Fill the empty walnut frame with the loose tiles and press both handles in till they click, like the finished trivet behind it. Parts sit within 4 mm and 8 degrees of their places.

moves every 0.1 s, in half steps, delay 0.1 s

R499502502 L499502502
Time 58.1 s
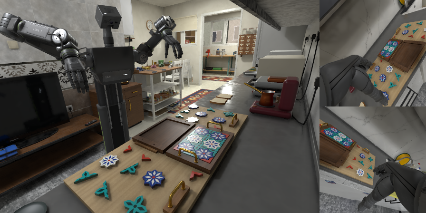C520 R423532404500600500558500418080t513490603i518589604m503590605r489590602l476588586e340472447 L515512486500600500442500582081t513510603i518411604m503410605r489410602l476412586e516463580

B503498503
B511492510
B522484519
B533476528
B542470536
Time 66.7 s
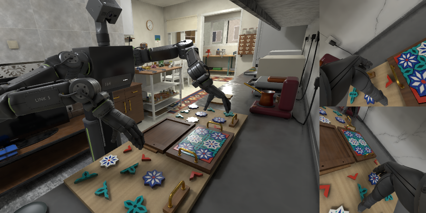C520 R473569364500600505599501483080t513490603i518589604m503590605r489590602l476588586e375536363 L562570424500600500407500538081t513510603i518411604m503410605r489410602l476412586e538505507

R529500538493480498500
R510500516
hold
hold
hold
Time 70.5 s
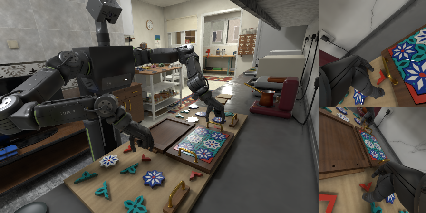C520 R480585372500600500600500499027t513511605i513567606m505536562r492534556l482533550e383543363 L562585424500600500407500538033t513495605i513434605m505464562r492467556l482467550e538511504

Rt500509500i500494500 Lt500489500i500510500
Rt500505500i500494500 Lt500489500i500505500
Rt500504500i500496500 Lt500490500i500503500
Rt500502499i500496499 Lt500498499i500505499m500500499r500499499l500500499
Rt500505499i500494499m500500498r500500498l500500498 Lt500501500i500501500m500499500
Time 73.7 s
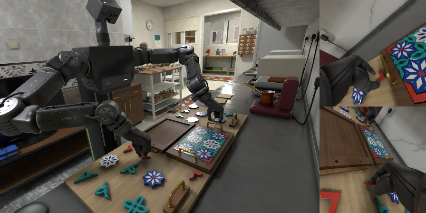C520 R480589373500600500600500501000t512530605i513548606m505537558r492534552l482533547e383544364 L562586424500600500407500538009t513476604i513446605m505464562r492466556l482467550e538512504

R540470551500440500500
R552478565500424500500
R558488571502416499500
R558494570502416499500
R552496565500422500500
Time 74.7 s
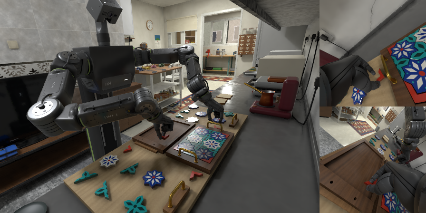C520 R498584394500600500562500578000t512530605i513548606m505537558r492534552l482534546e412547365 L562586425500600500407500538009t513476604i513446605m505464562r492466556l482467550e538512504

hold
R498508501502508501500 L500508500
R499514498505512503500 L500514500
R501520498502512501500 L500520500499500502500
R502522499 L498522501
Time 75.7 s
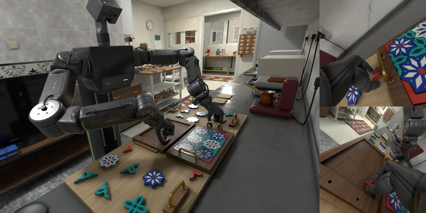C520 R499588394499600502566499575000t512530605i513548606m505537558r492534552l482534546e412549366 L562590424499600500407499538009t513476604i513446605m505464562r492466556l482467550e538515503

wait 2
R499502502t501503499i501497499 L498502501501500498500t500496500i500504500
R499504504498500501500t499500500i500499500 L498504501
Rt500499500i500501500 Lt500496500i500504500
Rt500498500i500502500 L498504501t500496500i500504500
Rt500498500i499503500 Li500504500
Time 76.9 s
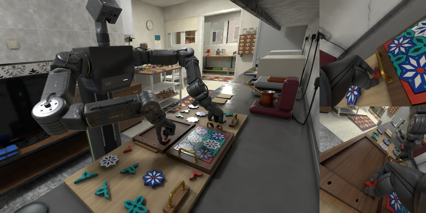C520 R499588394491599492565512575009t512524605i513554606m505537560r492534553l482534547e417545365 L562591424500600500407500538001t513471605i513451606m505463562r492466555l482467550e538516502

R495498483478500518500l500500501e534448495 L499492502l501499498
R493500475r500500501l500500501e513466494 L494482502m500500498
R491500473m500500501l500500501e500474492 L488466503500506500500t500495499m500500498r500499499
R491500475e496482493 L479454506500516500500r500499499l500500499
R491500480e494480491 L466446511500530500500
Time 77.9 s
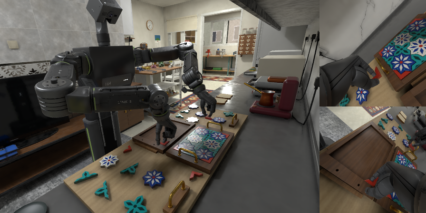C520 R497586388477594475562534571010t513523604i512556606m505537562r492534555l482533550e423530362 L552577427501600500424501565000t513471604i513452605m505463558r492465552l482466546e539507514

R488466493501502498500e489454489 L429510521501566502500
R475472476503506497500i500501500e467466484 L429516521501566502500
R454482452507514494500e434482478 L429516521501566502500
R436488432510520489500e409494477 L429516521500566500500
R419492414513524486500e384496477 L427516521500566500500e498494517
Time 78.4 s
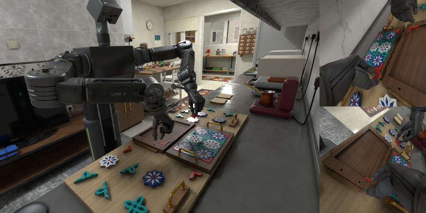C520 R494580385478595477565532569010t513523604i513555605m505537562r492534555l482533550e418523360 L537577432501600500464500593000t513471604i513452605m505463558r492465552l482466546e538505522

R410496404514526484500e372502486 L427518521500566500500e498500509
R405502399514526484500 L429516521501566502500e500510508
R405506399512528482500 L429516521501566502500e501510502
R405512399510528483500 L429516521501566502500t502495499i501504499
R407516400510528483500 L429514521500566500500
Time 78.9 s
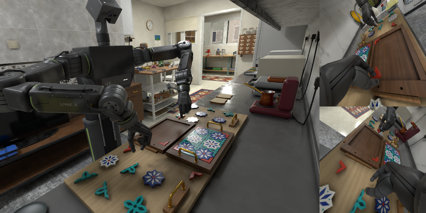C520 R475579365486599491580516558010t513523604i513555605m505537562r492534555l482533550e391523357 L522580436501600500513500599000t513471604i513452605m505463558r492465552l482466546e538506525

R413520405508526483500 L433512520500562500500
R420524416508524483500 L441512518501556502500
R437524434505518488500 L452512515501544502500
R454522452504514491500 L466512513501532502500
R474516474 L482510509500518500500
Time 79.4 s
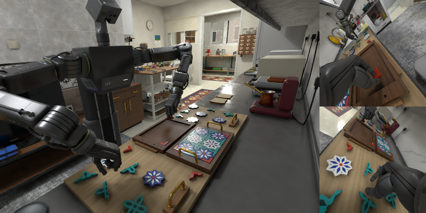C520 R457583345498600499591502542010t513523604i513555605m505537562r492534555l482533550e372523361 L508583440501600500554500584000t514470605i514452606m505463558r492465552l482466546e538509524

hold
L497504503
hold
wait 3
R501500504
hold
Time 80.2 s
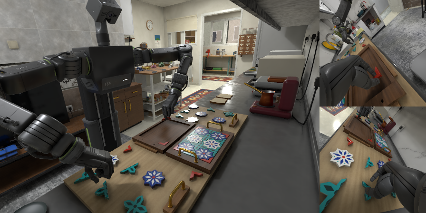C520 R454585341500600500592500539010t513523604i513555605m505537562r492534555l482533550e370523362 L506584441501600500561500579000t514470605i514452606m505463558r492465552l482466546e539510523

hold
hold
R501508502 L501506504499504502500
R501516502 L503512503497508503500
R501522502 L503518503
R501524502 L503520503
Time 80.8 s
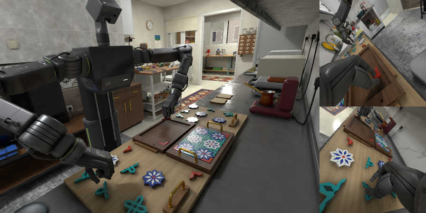C520 R455586342500600500592500539010t513523604i513555605m505537562r492534555l482533550e371523362 L506584441500600499562501578000t514470605i514452606m505463558r492465552l482466546e539512523

R501522502 L501518504
R499518502 L499514502
hold
hold
hold
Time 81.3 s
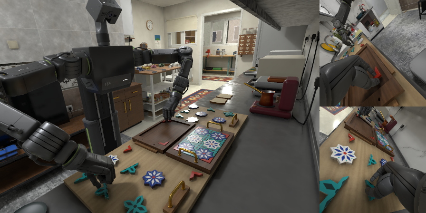C520 R455590341500600500592500539010t513523604i513555605m505537562r492534555l482533550e371525361 L506588441499600499564502577000t514470605i514452606m505463558r492465552l482466546e539514523

hold
R500502500t500504500i500496500 L501506502t500498499i500503499
R500504500 L501508502t500499500i500501500
Ri500496500 Lt500501500i500499500
Rt500504500i501495500 Lt500502500i500498500
Lt500502500i500497500
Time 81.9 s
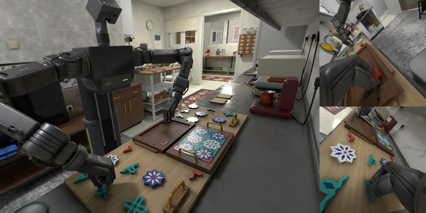C520 R455591341500600500592500539004t513527604i513551605m505537562r492534555l482533550e372525361 L506588441499600499564502577002t514471605i514451606m505463558r492465552l482466546e539515523

Rt500504500i501495500 L499500502503500497500t500503500i500497500
Rt499500500i500498500 L493498498522500482500t500504500i499495500m500500502r500500501l500500501e501454450
Rt500503499i500496499m500500499l500500499e505496497 L491494496539500467500m500501503r500500502l500501502
Rm500500498r500500498l500500498 L492494500544500463500t499502500
Rt501506499i501495499m500500497 L496496509535498470500m500500502r500500502l500501502
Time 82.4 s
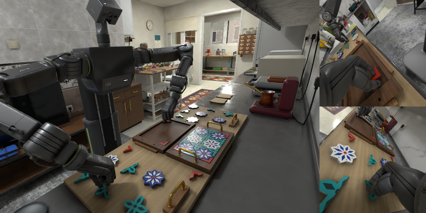C520 R455591341500600500592500539001t513529604i513548606m505537562r492534555l482533549e372525361 L506588441511599513563484576008t513476605i513446606m505464560r492466553l482467548e539509516

R499494502r500500498l501501498 L500500523522498482500
R502482506m500500498r500500498 L502500531m500499501
R512466515500504500500 L504500532m500500501r500501501l500500501
R524456529500512500500 L506502530
R542458549500522500500 L506502523e503510528
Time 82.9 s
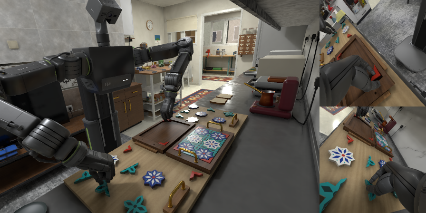C520 R456587342500600500592500538000t513530605i514548606m505537558r492534552l482534547e371524361 L507587446521594525559467573009t513476605i513445606m505464562r492466555l482468550e538502509

R557468566500532500500 L507502517e505514528
R574476584500540500500 L504498509e503510518
R583480594500544500500 L502490501i500501499
R589482601499546498500 L501478498i500502499
R589486603499548498500 L501468498500502500500i500503499
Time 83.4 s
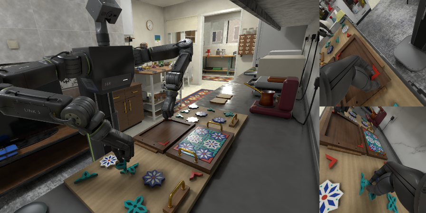C520 R470581358499600500599501513000t513530605i514548606m505537558r492534552l482534547e374522360 L508586447521594525560467573010t513476605i512444605m505464562r492466555l482468550e538504513

R591488602499550498500 L511470511497508503500i500501500
R591492600499550498500 L524478529493514506500
R593496600499550498500 L545488554489524511500
R591498600499550498500 L564496576485534514500
R591502602499550498500e648532519 L581504594483542521500
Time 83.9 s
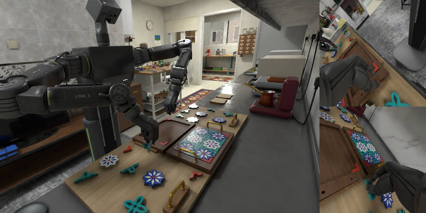C520 R490579379499600500597501477000t513530605i514548606m505537558r492534552l482534547e394528357 L513581452519596519568473568009t513476605i513445605m505464562r492466555l482468550e538503522

R589506601501550498500e657506529 L592510604481546524500
R583510594499546498500e654480536 L591516602482548525500
R574512584499540498500e644464545 L583522594486544524500
R559514565499532498500e617458543 L565524574491536519500
R541516545499524498500e584468538 L545522552493526514500
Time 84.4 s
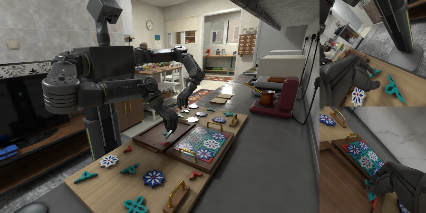C520 R509580399500600500584500446000t513530605i514548606m505537558r492534552l482534547e427529363 L532583473505600502590495544009t513476605i513445605m505464562r492467555l482468550e533512545

R521512523500514500500e547478523 L524516529
hold
L501502502502502499500
hold
hold
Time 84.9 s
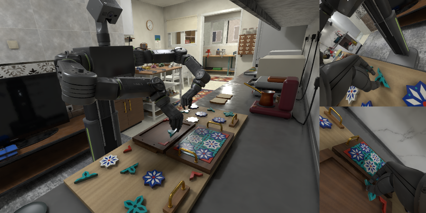C520 R513582404500600500579500439000t513530605i514548606m505537558r492534552l482534547e438525368 L536586478500600500593500536009t513476605i513445605m505464562r492467555l482468550e533514546

hold
hold
R496502499 L498502499
R495502497 L497502497
hold
hold
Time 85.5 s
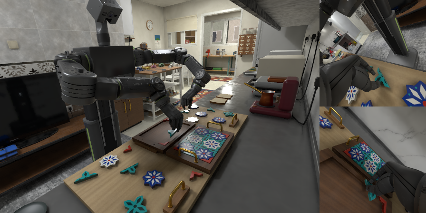C520 R513582404500600500579500439000t513530605i514548606m505537558r492534552l482534547e438525368 L536586478500600500593500536009t513476605i513445605m505464562r492467555l482468550e533514546

hold
R495502497503504495500e495492495 L496506499t500503500i500497500
R495504495508506490500 L496514499t500505500i500495500
R494504493509508485500e482492488 L496520499i500495500
R494508493509508485500e485492490 L496522499
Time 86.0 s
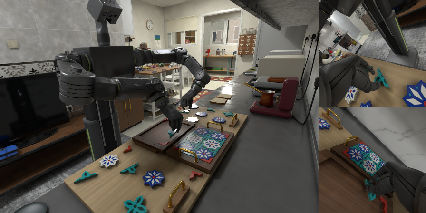C520 R513583403503600502578499437000t513530605i514548606m505537558r492534552l482534547e437525368 L536587478500600500593500536014t512480605i513442605m505464562r492467555l482468550e533515545

R495512495505506488500e492490494 L498518499
R497520497e499490498 L498516501
R498520499e504488501
R498516501502500499500e507486502
hold
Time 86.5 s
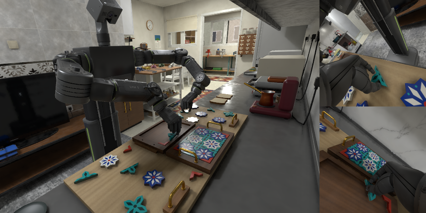C520 R513586402509599505575496435000t513530605i514548606m505537558r492534552l482534547e435524367 L536590477500600500593500536017t512481605i513440605m505464562r492467555l482468550e534516544

hold
hold
hold
Rt502504499i500495498m500500499l500500499
Rt501502499i500497499 L498502501t500494500i500505500
R498504501498500501500t499500500i501500500m500500501l500500501 L498504501498500501500
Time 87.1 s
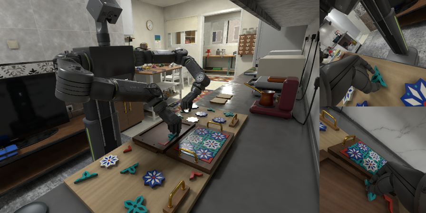C520 R513586402509599506575497434000t514529605i513548606m505537558r492534552l482534547e435523367 L536590477500600500593500536017t512481605i513440605m505464562r492467555l482468550e534516544

R498506501t499499500i500501500m500500501l500500501 L496506499t500494500i500505500
Rt499499500i500502500 Lt500495500i500505500
Rt500498500i500503500 Lt500495500i500505500
Rt500497500i500503500 Lt500498499i500502499
R496496499t500494500i499507500m500500501r500500502l500500501 Lt501495498i501504498m500500499r500500499l501499499
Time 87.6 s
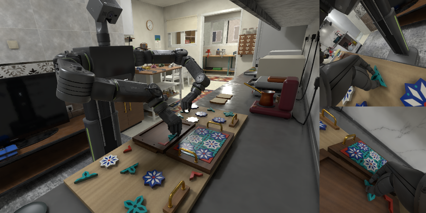C520 R513587403509599505575496434004t513527605i514550606m505537559r492534552l482534547e436523367 L536591477500600499593501536008t512475605i513446606m505464562r492467555l482468550e533516544

R496490499t500497500i499505500m500500502e501476498 L498502501i501504499m500500498r500500498l501499498
R498480492m500499503l500499502e504462499 L498496501t500494499i500505499m500500497
R501472479501496502500r500500502e497454495 L498488501i500506499r500500498l500500498
R503470458499494502500i500500499e482458488 L492478492500498500500e500494500
R507476432499490502500e468470480 L480470478500494500500e501486498
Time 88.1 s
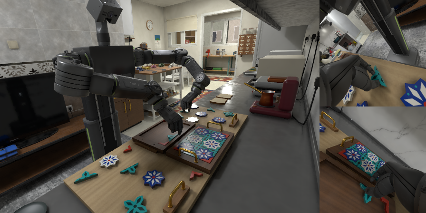C520 R513583401508600505576497435010t513523605i513556606m505536562r492534554l482533549e436519367 L536590477500600499593501536007t512475605i513446605m506464559r492466553l482467548e533516545

R509480411497488503500r500500501l500500501e459482478 L460468457500486500500m500500499r500499499e504482491
R511480394497484505500 L438470431500478500500
R515474384497482505500 L419474412500468500500
R514472382495482505500e475486490 L406478395500462500500e517482448
R514478382495482503500e477480492 L398482386501460502500e521478430
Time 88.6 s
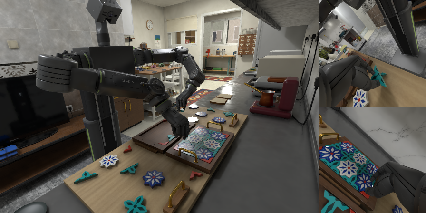C520 R516578380504600504583499444010t513523605i513555605m505536562r492534555l482533550e428514362 L525583465500600500587500549007t512475605i513446605m506464558r492466552l482467547e534513542

R514488382495482503500 L393488384499458502500e521470408
R513510385495484503500 L396494387499460502500
R513538393495484503500 L401500394498462501500
R509558411495488503500 L416506410498468501500e502460390
R507556434496490501500 L434512431496476501500e496470406
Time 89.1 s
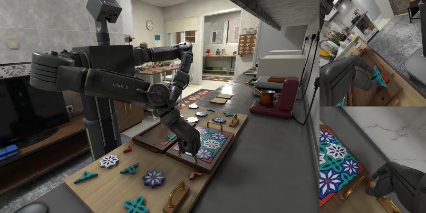C520 R519579355500600501589500455010t513523605i513555605m505536562r492534555l482533550e425512361 L504581441500600501569499572007t512475605i513446605m506464558r492466552l482467547e538507523

R504542460496494501500 L458512457496484501500e494484438
R501520481 L476508479e499496473
L490504494498496501500
hold
L499502502
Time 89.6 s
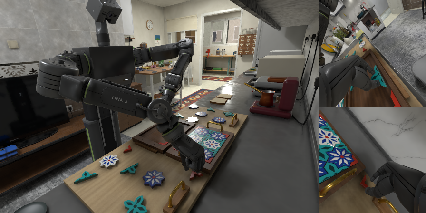C520 R520585347500600499591500458010t513523605i513555605m505536562r492534555l482533550e427518362 L497583433499600500562501579007t512475605i513446605m506464558r492466552l482467547e538503510

hold
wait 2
R499500504
hold
hold
R499508504502500499500 L498508501502498501500
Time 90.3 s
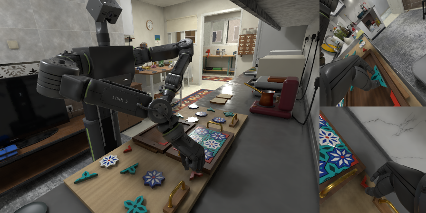C520 R520585347500600499591500458010t513523605i513555605m505536562r492534555l482533550e428518362 L497583433499600499562501579007t512475605i513446605m506464558r492466552l482467547e538504510

R497516505 L500516500504496501500
R497522505 L500522500
R497524503 L500524500
R499522502 L498522501502500499500
R499516502 L499518502
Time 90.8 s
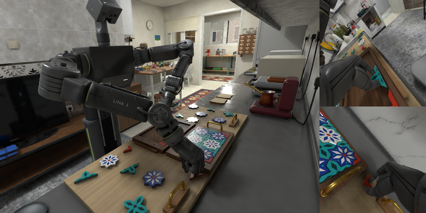C520 R520589348500600500591500458010t513523605i513555605m505536562r492534555l482533550e428519363 L497586433499600502560499580007t512475605i513446605m506464558r492466552l482467547e538505508

R499510502
hold
hold
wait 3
R498504501499498498500t500507499i500497500 L496504501t500497499i500503499
R498506501 Lt501500500i500501500
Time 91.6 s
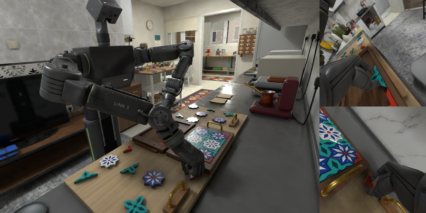C520 R520591348500600500591500458009t513524605i513555605m505536562r492534555l482533550e428521363 L497588433499600502560499580007t512475605i513446605m506464558r492466552l482467547e538506507

Ri500497500 Lt500501500i500499500
Rt500504500i500496500 L496502501t500502500i500498500
Rt500503500 Lt500502500i500497500
Rt500503500i500496500 Lt500503500i500497500
Rt500501500i500499500 L498494501t500508500i500492500m500500502r500500501l500500501
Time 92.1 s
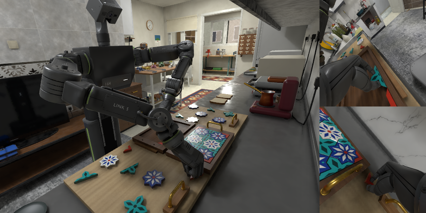C520 R520591348501600500591500459000t513531604i513551605m505536562r492534555l482533550e428521363 L497588433499600502560499580011t512477605i513443606m506464558r492466552l482467547e538506507

Rt500503499i500496499m500500499r500500499l501500499 L501484502t500511500i500490500r500500502
Rm500500498r500500497l501500498 L514468507498498501500m500500503r500501502
R498500501t500505499i501495499m500500497 L532460512498494501500i500496500r500500502l500500501
R498494501l500500498 L559468521500490500500m500500502l500500501e502492562
R499484502m500500498r500500498 L584482529500486500500r500500502l500500501e501502566
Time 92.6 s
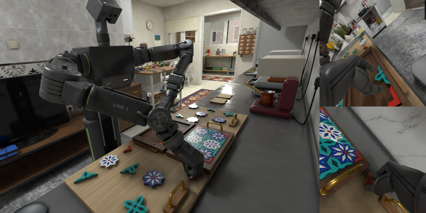C520 R520591348501600500591500459000t513531605i513550606m505536560r492534553l482533548e428521363 L501583434499600501559500581027t512488605i513433606m506464561r492466554l482467548e538505511

R499468502l500501499 L609492535500482500500l500500501
R497450505500498500500l500501499 L622494540500480500500
R488434518500490500500 L629494542499478498500
R474424536500478500500 L629496542499478498500
R457438563500460500500e449458480 L631498542499478498500e491512546
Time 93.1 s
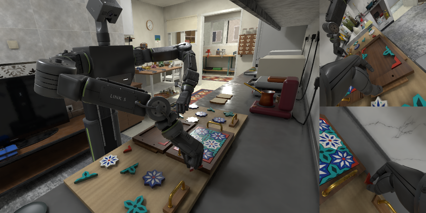C520 R519582349501600500592499462000t513532605i513550606m505536558r492534551l482534547e426517362 L526580441498600501547500588028t512489605i513433606m506464562r492466556l482467550e538508527

R440464586500446500500 L631500542499478498500
R425490609501432502500 L631502542499478498500
R416506621501422502500 L631504542499478498500
R413518631501416502500 L631508540499478498500
R411526631502416499500e450510492 L633510539499478498500e505516486
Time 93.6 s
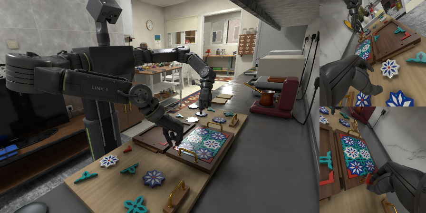C520 R506576369500600499600500506000t513532605i513550606m505536558r492534551l482534547e412512358 L554580450498600500532501595028t512489605i513433606m506464562r492466556l482467550e537512535

R411530633502416501500 L633514539501478498500e507514471
R411530631502416501500 L631516540501478496500e510518460
R417526623502420501500 L622518538501480496500e509526454
R424522611502428501500 L610520533499482496500e507526447
R439520591502444501500 L585520525499486498500e504528445
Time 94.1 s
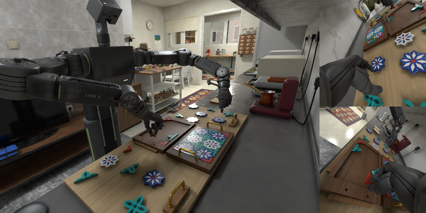C520 R488581397501600499578500562000t513532605i513550606m505536558r492534551l482534547e404515356 L583583459499600499517501599028t512489605i513433606m506464562r492466556l482467550e538517530

R453520566502458501500 L560520517501490498500e505524447
R473514538502476501500 L533514508501494498500
R486508518 L513508503
hold
hold
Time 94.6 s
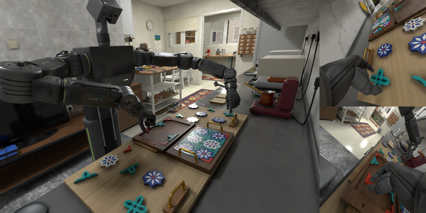C520 R480584408500600500561500579000t513532605i513550606m505536558r492534551l482534547e405518357 L594586462499600499511501599028t512489605i513433606m506464562r492466556l482467550e538522522

hold
Rt501504498
hold
hold
R498502499
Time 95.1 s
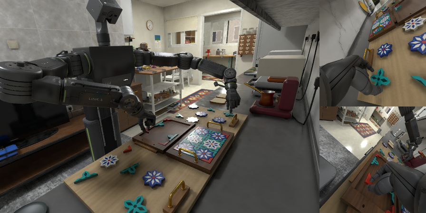C520 R480584408500600500561500579000t513532604i513550606m505536558r492534551l482534547e405518357 L594586462500600500511501599028t512489605i513433606m506464562r492466556l482467550e538522522

hold
hold
hold
R498508501507504496500 L496506499
R496514499513510493500 L498512499
R496520499513510493500 L498518499
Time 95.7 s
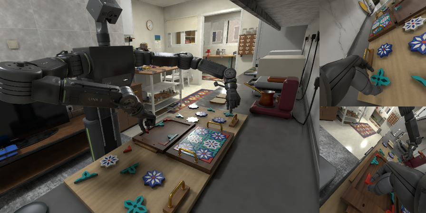C520 R480584407501600501562499579000t513532604i513550606m505536558r492534551l482534547e404518357 L594586462500600500511501599028t512489605i513433606m506464562r492466556l482467550e538522522

R496520499 L498520499
R498518501 L496520501
R501514502 L499516502
R499510502 L499510502
hold
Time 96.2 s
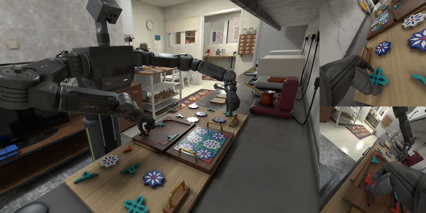C520 R480588407504600507565492576000t513532604i513550606m505536558r492534551l482534547e402521357 L594590462500600500511500599028t512489605i513433606m506464562r492466556l482467550e538524520

hold
hold
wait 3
R500504500t501502500i500498499 L496502501t500495500i500505500
R500504500502500499500t500499500i500499500 L496504501502500499500
Ri500501500 Lt500495500i500506500
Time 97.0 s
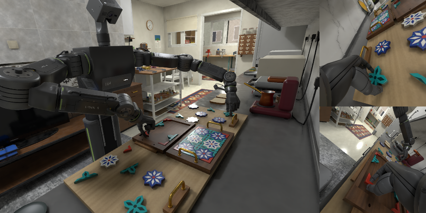C520 R480588407504600506565493576000t513531604i513550606m505536558r492534551l482534547e402522357 L594591462500600500511501599026t512488605i513434606m506464562r492466556l482467550e538525520

Rt500499500i500502500 Lt500494500i500506500
Rt500498500i500503500 Lt500495500i500506500
R499502502497500503500t500497500i500503500 Lt500498499i500502499
R500498506480498518500t500495500i500504500m500500502r500500502l500500501 Lt501495499i501505499m500500499r500500499
R502494508461498533500 L498500501m500500498r500500498l501500498
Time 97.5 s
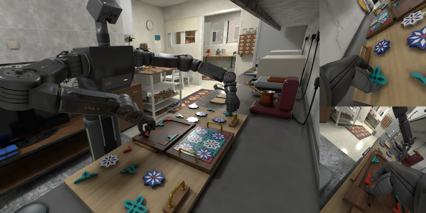C520 R481589407504600507565492576003t513529604i513553606m505536558r492534551l482534547e402522357 L594591462500600500511500599018t512483605i512440606m506464562r492466556l482467550e538525520

R500494506456500537500t499497500i499501500l500500501 L498494501t500494499i500506499m500500497r500500497
R492496502463500531500m500500502r500500502l500500501 L496486501
R481498499478500518500t500499500l500500501 L482472494500498500500
R474498495t500499500m500500502r500500502l500500501 L463462485m500500498r499499498l500499499
R471500491l500500501 L433466472500494500500
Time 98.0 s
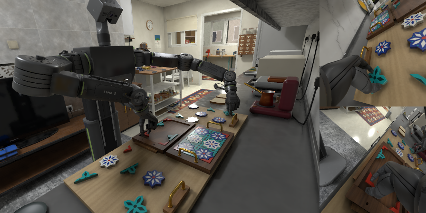C520 R479587407482597482562525574009t512524604i513555606m506536561r492534554l482534548e416514358 L593589462500600500510500599018t512482605i512440605m506464559r492466553l483467548e538523522

R472502489l501499502 L407476461500494500500
R478502487 L386484452500492500500
R487502489e486498495 L372484445498490501500e495454535
R494498493e498486499 L365484443498490501500e494446518
R501490498i500499499 L362484441498490501500e498446501
